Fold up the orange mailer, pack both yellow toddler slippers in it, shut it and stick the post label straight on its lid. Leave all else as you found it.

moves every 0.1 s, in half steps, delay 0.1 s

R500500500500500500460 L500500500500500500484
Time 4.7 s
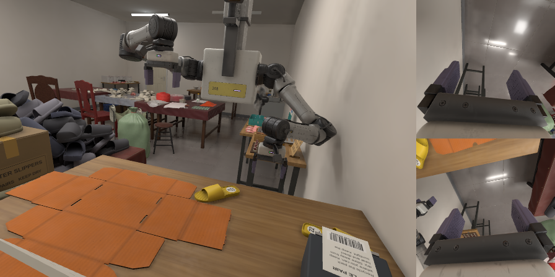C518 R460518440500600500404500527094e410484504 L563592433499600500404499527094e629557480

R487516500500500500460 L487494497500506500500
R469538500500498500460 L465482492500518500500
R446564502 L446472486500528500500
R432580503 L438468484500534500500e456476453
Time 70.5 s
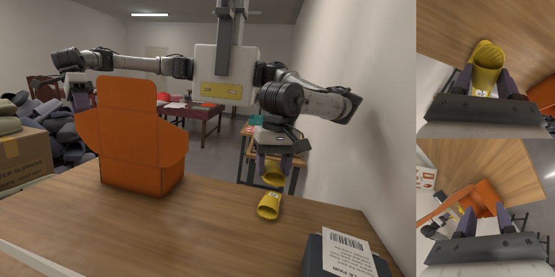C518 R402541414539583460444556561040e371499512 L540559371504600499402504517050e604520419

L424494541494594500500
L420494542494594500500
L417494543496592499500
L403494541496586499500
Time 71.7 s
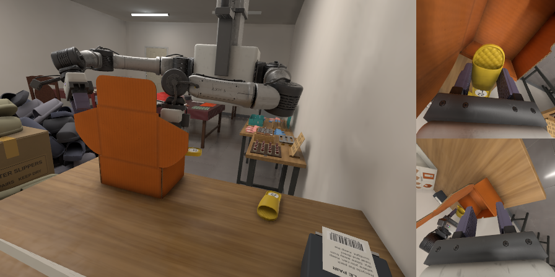C518 R402541413539583460444556561040e371499512 L470559395497599487507513599050e551517416

L391502524494532498500
L415512517496526499500
L443522509498518499500
L471518504
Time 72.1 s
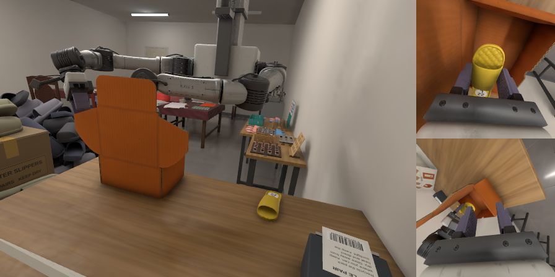C518 R402541413539583460444556561040e371499512 L452560399496599485526515595050e535516422

hold
L501500498499500502500
hold
hold
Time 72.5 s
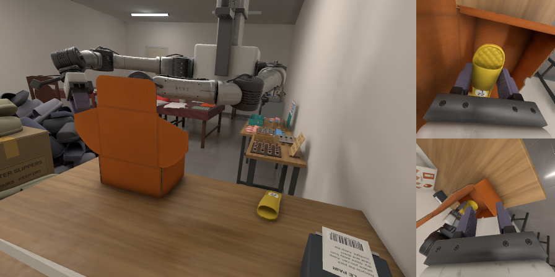C518 R402541413539583460444556561040e371499512 L450562399496599485528516595050e532517424

L500544494
L499588489e487538512
L498602490e485544518
L496588489e483540520
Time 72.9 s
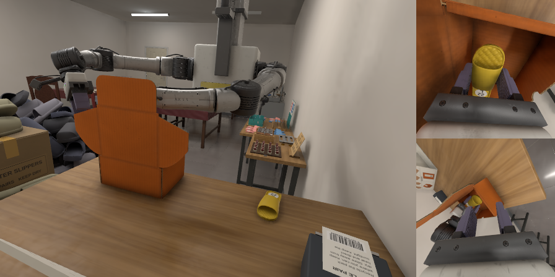C518 R402541414539583460444556561040e371499512 L450574398496599485528516595050e531521425

L498570490
L500550494
L500526497
hold
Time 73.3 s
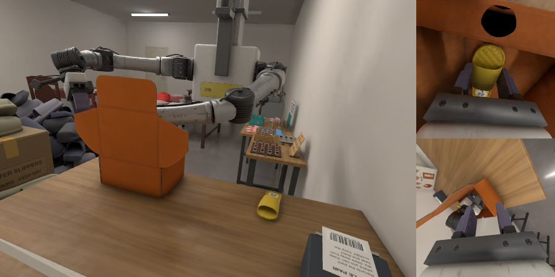C518 R402541413539583460444556561040e371499513 L449588396496599485528516595050e527529429

L500502500500500500504
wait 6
L500500500
hold
hold
hold
L500500500500500500515
hold
hold
hold
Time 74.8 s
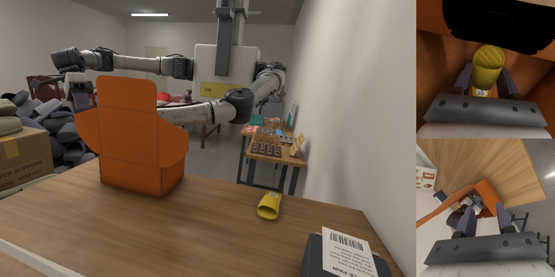C518 R402541413539583460444556561040e371499513 L449588396495599485528516595051e527529429

hold
hold
hold
hold
L502468504500500500514
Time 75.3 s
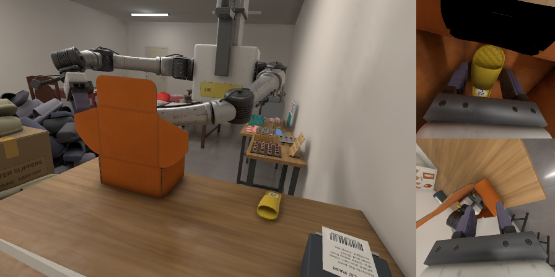C518 R402541413539583460444556561040e371499513 L449588396495599485528516595065e527529429

L504434508
L509406508500502497500
L519396508501508496500
L554410504501524493500
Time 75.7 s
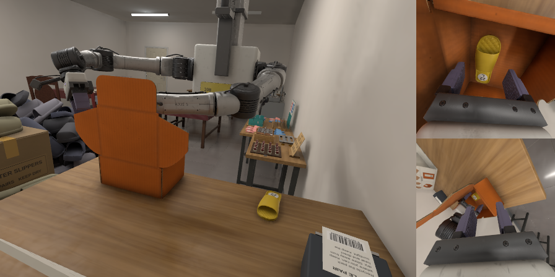C518 R402541413539583460444556561040e371499513 L450572398496599485529516594079e530523426

L590436495503540487500e591464457
L615468487504552483500e603470458
L621490484504558483500
L626502483505560481500
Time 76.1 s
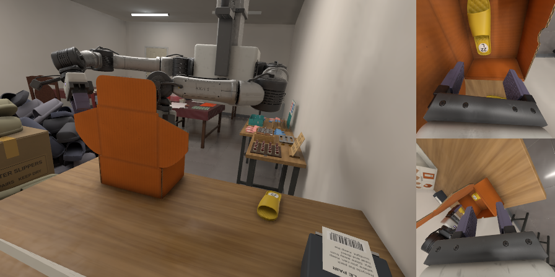C518 R402541413539583460444556561040e371499513 L473560396501599486563510577079e553514415

L628504482505562481500
L626506478508562481500
L626508475508562481500
L622512469510564482500
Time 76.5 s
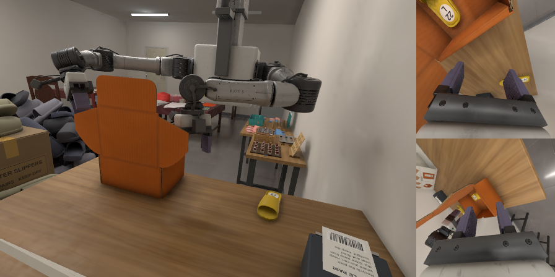C518 R402541413539583460444556561040e371499513 L500561391509599488591497541079e576513412

L620516465511564481500e589486506
L617518463513566482500e579482509
L616520462513566482500
L613522462513564482500
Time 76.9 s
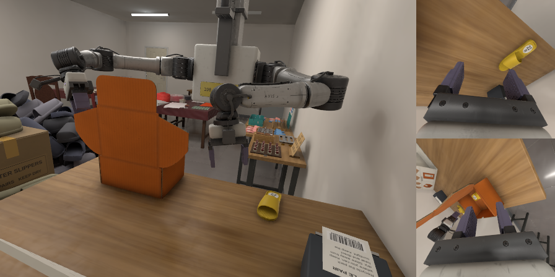C518 R402541413539583460444556561040e371499513 L526565383516598490598483493079e594510414

L606522464513558482500
L588528470510542488500
L570538475505526494500
L550540484503512497500
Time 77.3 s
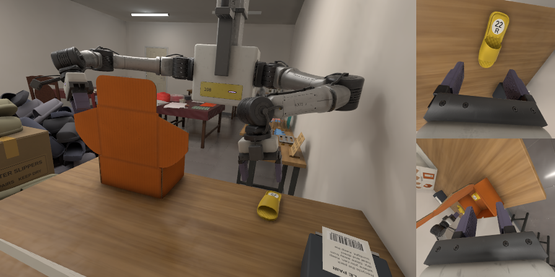C518 R402541413539583460444556561040e371499513 L545572376522597490589476460079e606511418

L536534491
L518520494
hold
hold
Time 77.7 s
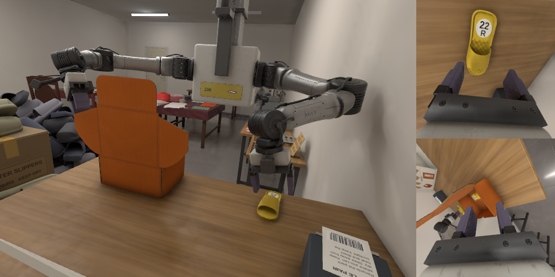C518 R402541413539583460444556561040e371499513 L550576374522597490588476459079e608513419

L499500502
L500504500
L500528500500504500500
L496554502500506500500
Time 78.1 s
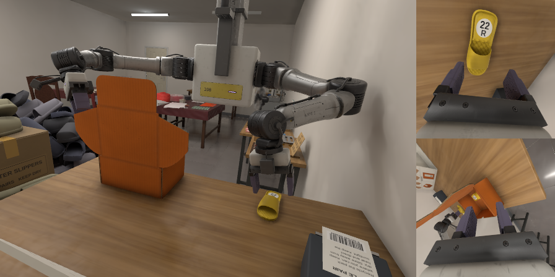C518 R402541413539583460444556561040e371499513 L550579374522597489587476458079e608514419

L496560502
L498548499
L501526498
hold
